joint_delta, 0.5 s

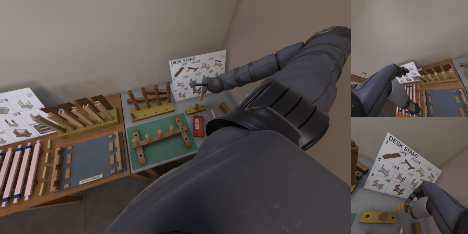R joints 3 89 -51 117 10 -55 115, 373 -500 194, 6 -5 -100, 72 -68 8, 0, tips 15 37 124, 16 57 125, 7 45 63, -10 42 56, -22 41 51. L joints 100 47 -66 101 73 -97 49, 562 217 616, 0 0 -100, -100 0 0, 96, tips 15 12 123, 21 -106 124, 4 -106 125, -13 -107 122, -28 -104 102. Torso joints 911. Base. Head -41 62. Camera 99 -43 801, 36 -31 -88, -65 -76 0

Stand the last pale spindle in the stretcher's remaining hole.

R518389513641473266466501t501508497i501492497m500500500r499501499l500500500 B500500500 E501500
